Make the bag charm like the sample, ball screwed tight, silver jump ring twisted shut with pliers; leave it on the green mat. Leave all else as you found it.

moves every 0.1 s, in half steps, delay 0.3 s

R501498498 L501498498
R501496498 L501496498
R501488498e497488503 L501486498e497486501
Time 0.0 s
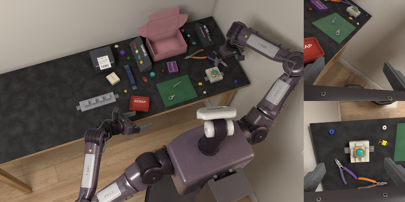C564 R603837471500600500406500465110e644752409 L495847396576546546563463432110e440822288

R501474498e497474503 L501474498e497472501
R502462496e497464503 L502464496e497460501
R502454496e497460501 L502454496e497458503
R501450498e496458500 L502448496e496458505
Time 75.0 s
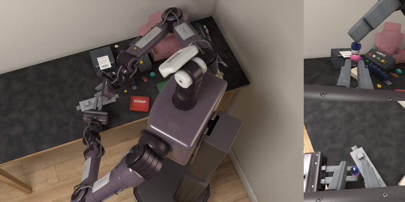C564 R439834424434575506508499600028e530772482 L441847424510496599599500490011e445802294

hold
R506480502500502500504
R512464507500504500500
R530478522500514500500
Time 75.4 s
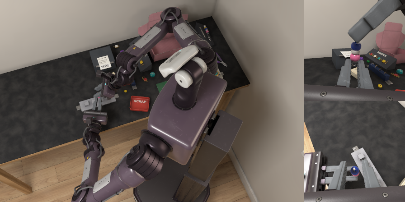C564 R439834424434575506508499600028e530772482 L441847424510496599599500490011e445802294

R549502539499526497500
R558526547499530497500
R558542547501530498500
R557556544501530498500
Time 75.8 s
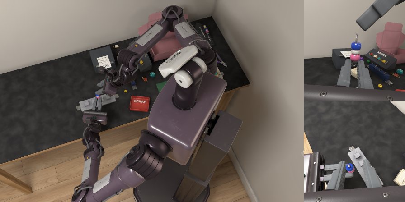C564 R445830429435575512519500598032e532771484 L441847424510496599599500490011e445802294

R555564544500530500500
R552570540500528500500
R549572537502526501500e534504508
R543572532501522503500e519488506
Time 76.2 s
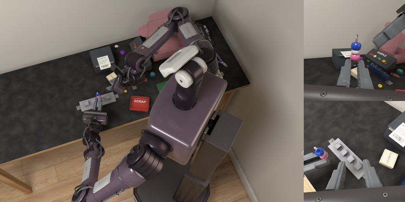C564 R457842439440576527541500591032e541775485 L441847425510496599599500490011e445802294

R536570529501518503500
R531564524501514503500
R526554520499512502500
R523544517499512502500
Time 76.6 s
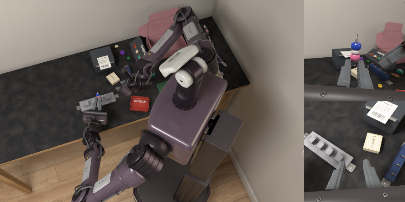C564 R467859447446575538556499583032e545774486 L441847425510496599599500490011e445802294

R519536511500508500500
R511518505502504501500
hold
R503500499
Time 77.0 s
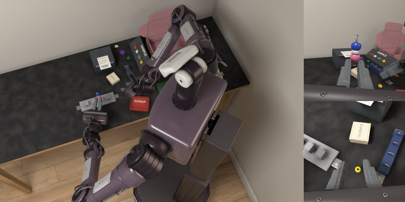C564 R471868451448575542562500578032e542772486 L441847425510496599599500490011e445802294

R503500499
R501502498
R497514501
R493530506
R492536508
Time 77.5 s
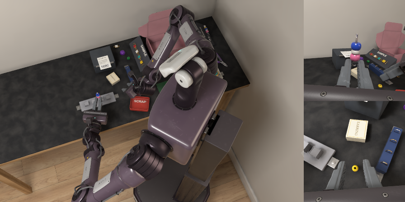C564 R472870451448574543563500577032e540772486 L441847425510496599599500490011e445802294

R495532507
R497526501
R500520500
R503510499
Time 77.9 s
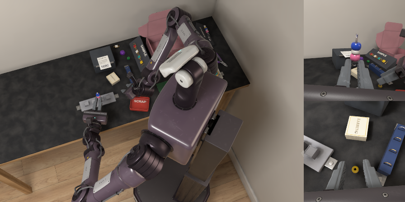C564 R470876453448574543563500577032e536774484 L441847425510496599599500490011e445802294

hold
hold
hold
R501498498500500500496
